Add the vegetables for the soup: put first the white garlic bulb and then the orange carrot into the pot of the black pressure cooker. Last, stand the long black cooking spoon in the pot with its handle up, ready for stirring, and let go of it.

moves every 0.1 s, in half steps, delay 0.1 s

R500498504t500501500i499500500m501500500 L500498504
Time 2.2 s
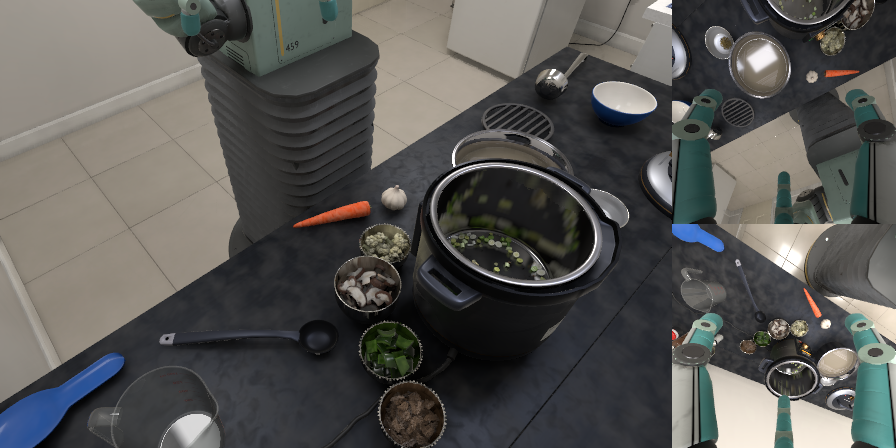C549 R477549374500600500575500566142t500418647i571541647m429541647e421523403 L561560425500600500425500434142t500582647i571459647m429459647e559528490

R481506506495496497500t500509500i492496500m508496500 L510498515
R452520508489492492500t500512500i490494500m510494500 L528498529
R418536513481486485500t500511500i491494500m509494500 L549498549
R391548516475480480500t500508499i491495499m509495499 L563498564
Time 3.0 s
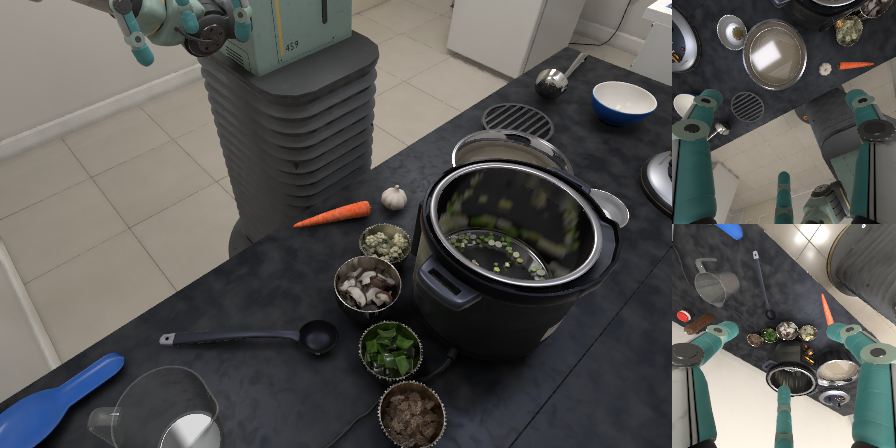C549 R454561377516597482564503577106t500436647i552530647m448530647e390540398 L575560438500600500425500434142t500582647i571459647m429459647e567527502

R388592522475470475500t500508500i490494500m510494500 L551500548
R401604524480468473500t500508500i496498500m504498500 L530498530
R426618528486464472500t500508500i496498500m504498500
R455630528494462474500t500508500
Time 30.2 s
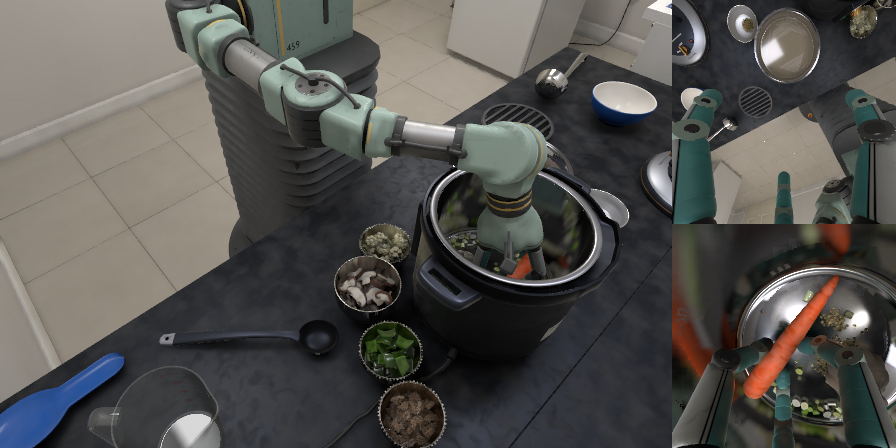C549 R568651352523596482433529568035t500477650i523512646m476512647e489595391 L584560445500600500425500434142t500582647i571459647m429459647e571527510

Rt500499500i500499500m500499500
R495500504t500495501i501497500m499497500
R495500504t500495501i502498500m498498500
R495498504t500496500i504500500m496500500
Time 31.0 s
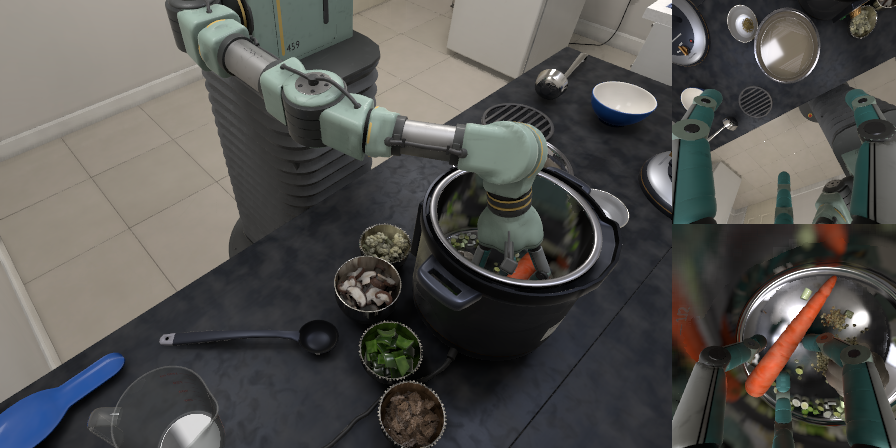C549 R568650352523596482433529569054t500466649i530517647m468517647e490594391 L584560445500600500425500434142t500582647i571459647m429459647e571527510

R493372505i497499500m499501500
R486356509m502499500
R480350512500502500500t500501500i498499500m504498500e508420518
R463352510504510500500m505497500
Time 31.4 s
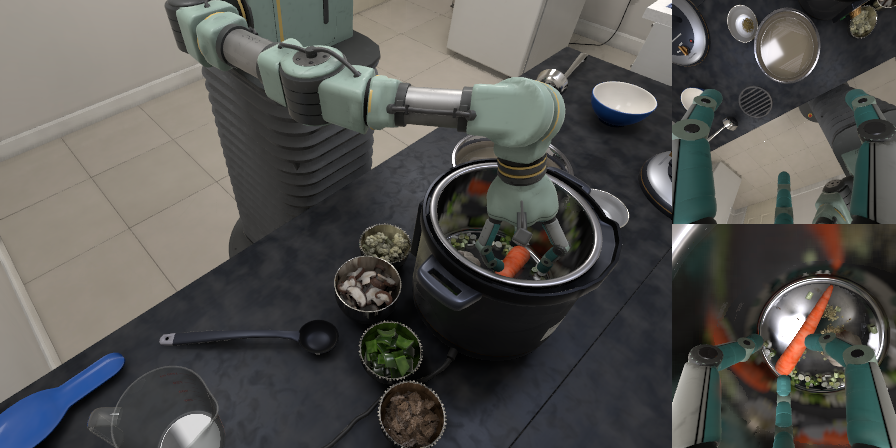C549 R567630352523596482433529568057t500465647i530517647m466519647e489580392 L584560445500600500425500434142t500582647i571459647m429459647e571527510

R446358503506516501500m504498500
R420376489508522502500
R398398479511524501500
R374430477511524501500
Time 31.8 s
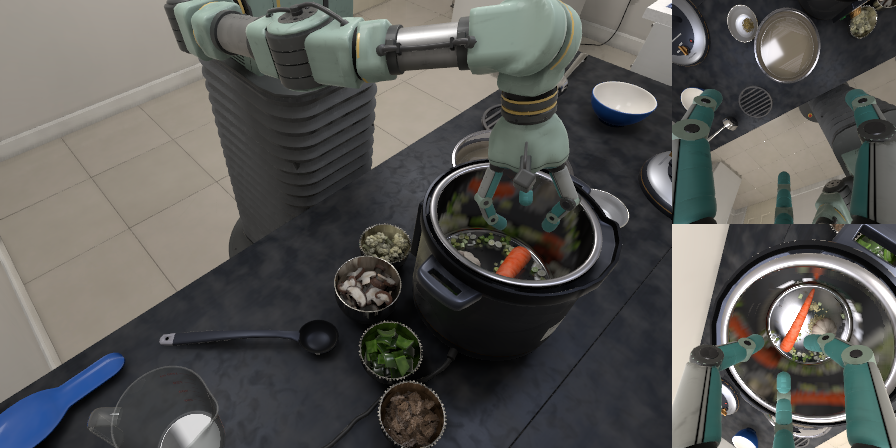C549 R561610352521596482438527574053t500466647i529517647m470517647e486571392 L584560445500600500425500434142t500582647i571459647m429459647e571527510

R359456479511524501500
R349480480511524501500
R346496483511524501500
R346508483510524503500
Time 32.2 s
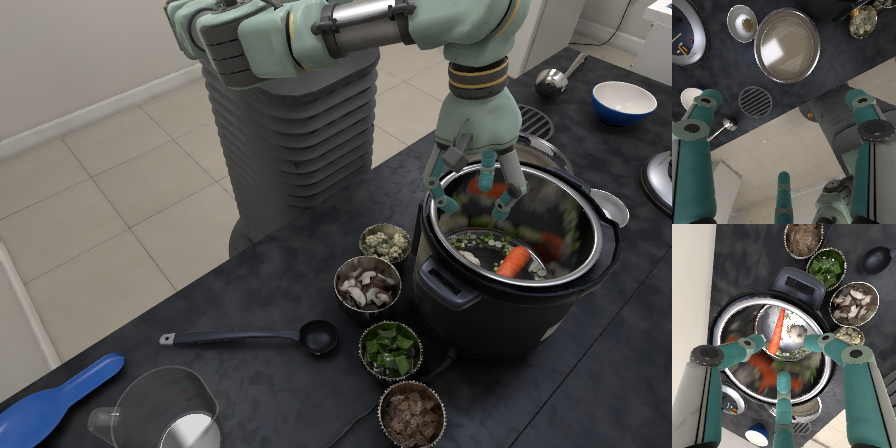C549 R540601348519597485449523583052t500466647i529517647m470517647e466565381 L584560445500600500425500434142t500582647i571459647m429459647e571527510

R347516484510524503500e368526458
R350524483510524503500
R352534484511524501500
R356542484511524501500
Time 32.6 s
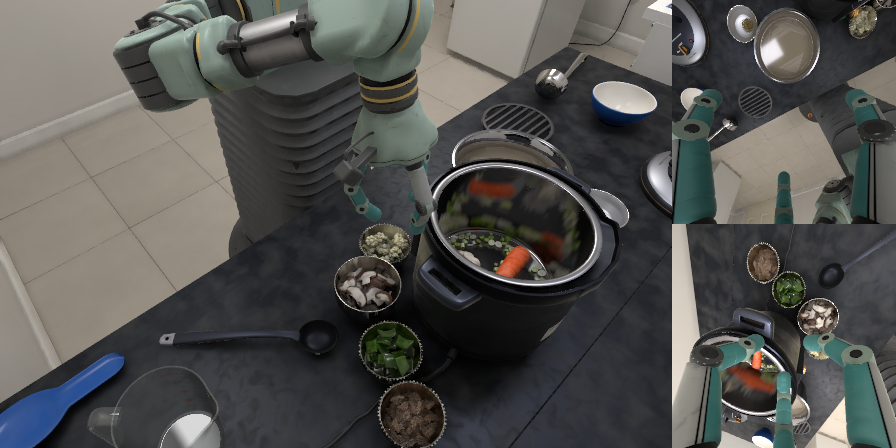C549 R516603345516598487460518590052t500466647i529517647m470517647e443569374 L584560445500600500425500434142t500582647i571459647m429459647e571527510

R358550485511524501500
R363558485510524503500
R364566486510524503500
R371574487510524503500
